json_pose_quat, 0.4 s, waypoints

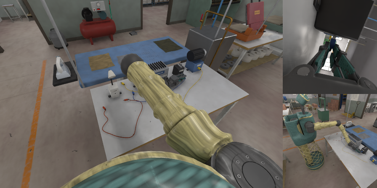R 734 -749 50, 13 -99 -1, 0 -1 100, 13. Base. Head -26 47. Camera 117 -34 739, 62 -30 -73, -44 -90 0
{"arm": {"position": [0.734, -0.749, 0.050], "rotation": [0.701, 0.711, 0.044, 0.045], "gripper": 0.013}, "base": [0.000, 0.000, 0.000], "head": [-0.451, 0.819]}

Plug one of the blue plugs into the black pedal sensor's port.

{"arm": {"position": [0.743, -0.753, 0.049], "rotation": [0.696, 0.712, 0.067, 0.068], "gripper": 0.000}, "base": [0.000, 0.000, 0.002]}
